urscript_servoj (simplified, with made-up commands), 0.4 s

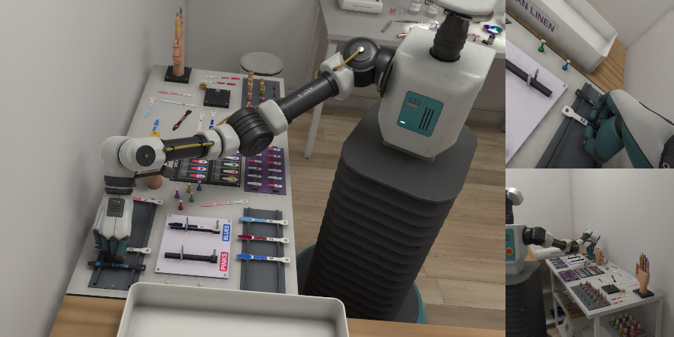R joints 62 30 48 46 -80 -49, 652 -450 8, 0 0 -100, 86 50 0, 4, tips 17 33 107, 18 61 108, 6 43 74, -10 40 66, -21 39 59. Torso joints 214. Base. Camera 1179 78 854, -71 -33 -63, -49 86 11
servoj([1.0833, 0.5234, 0.8456, 0.8052, -1.3907, -0.8613])
rq_move(245)
set_thumb([0.017, 0.033, 0.107])
set_index([0.018, 0.061, 0.108])
set_middle([0.006, 0.043, 0.074])
set_ring([-0.010, 0.040, 0.066])
set_little([-0.021, 0.039, 0.059])
set_torso([0.214])
set_base([0.000, 0.000, 0.0000])

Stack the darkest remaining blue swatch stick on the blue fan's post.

servoj([1.0893, 0.5215, 0.8308, 0.8033, -1.3854, -0.8688])
rq_move(255)
set_thumb([0.017, 0.038, 0.107])
set_index([0.018, 0.056, 0.108])
set_ring([-0.010, 0.040, 0.065])
set_little([-0.022, 0.040, 0.059])
set_base([0.000, 0.000, 0.0001])
